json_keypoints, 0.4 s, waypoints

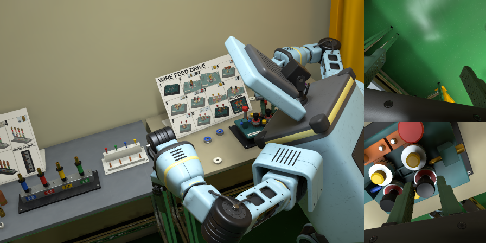R 368 -310 115, 1 0 -100, -80 -59 -1, 33. L 373 421 248, 0 0 -100, 0 100 0, 110. Base. Camera -249 1123 1118, 51 -67 -54, -84 -53 -14
{"right": {"points": [367.4, -310.8, 235.1, 389.5, -294.6, 115.3, 346.6, -326.2, 114.9]}, "left": {"points": [373.0, 420.8, 368.1, 373.0, 485.8, 248.1, 373.1, 355.8, 248.1]}, "base": [0.0, 0.0, 0.000]}

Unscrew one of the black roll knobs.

{"right": {"points": [367.5, -311.0, 234.7, 376.4, -304.9, 114.7, 359.7, -316.3, 114.6]}, "left": {"points": [373.1, 420.8, 368.3, 373.1, 485.8, 248.3, 373.2, 355.8, 248.3]}, "base": [0.0, -0.1, 0.000]}
